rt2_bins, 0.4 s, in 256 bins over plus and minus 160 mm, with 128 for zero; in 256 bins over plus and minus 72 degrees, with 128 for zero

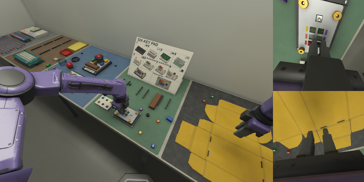R 333 -440 153, 0 0 -100, -77 64 0, 24. L 492 97 41, 0 1 -100, -87 50 0, 10. Base. Camera 129 2 637, 66 1 -75, 2 -100 0

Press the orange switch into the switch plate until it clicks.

0 128 128 128 128 128 128 190 128 130 134 128 128 128 228 128 128 128
